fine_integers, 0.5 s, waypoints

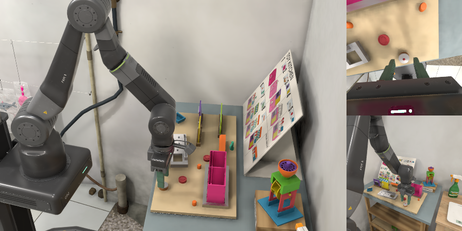R 448 26 57, 0 0 -100, 6 -100 0, 44. Base. Camera 803 -1018 1090, -24 78 -58, 95 30 0
44777,2592,5695,-31367,-990,24,4392,0,0,0

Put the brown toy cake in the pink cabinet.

44906,2631,3328,-31368,-990,22,4392,-3,-4,0
